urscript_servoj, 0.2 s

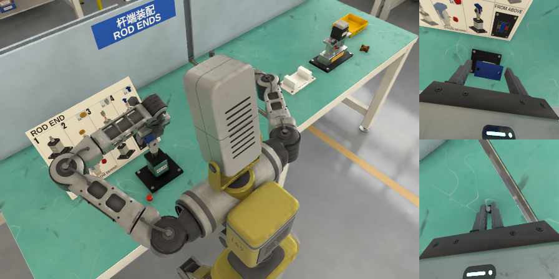R joints 83 43 -95 47 -102 51 30, 665 -447 44, 49 -17 -86, -34 -94 0, 11. L joints 109 23 -87 110 -92 92 85, 420 30 230, 37 -2 -93, -4 -100 0, 74. Torso joints 353. Base. Camera -299 364 1100, 50 -41 -76, -66 -75 -2
servoj([1.4485, 0.7468, -1.6644, 0.8129, -1.7794, 0.8924, 0.5246]) # right
rq_move(230) # right
servoj([1.8943, 0.3984, -1.5099, 1.9249, -1.6093, 1.6091, 1.4858]) # left
rq_move(84) # left
set_torso([0.353])
set_base([0.000, 0.000, 0.0000])

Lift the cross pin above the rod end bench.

servoj([1.4871, 0.7580, -1.6389, 0.8164, -1.7333, 0.9587, 0.4670]) # right
rq_move(237) # right
servoj([1.9177, 0.4171, -1.4627, 1.9229, -1.5631, 1.6184, 1.4623]) # left
rq_move(163) # left
set_base([0.000, 0.000, -0.0002])
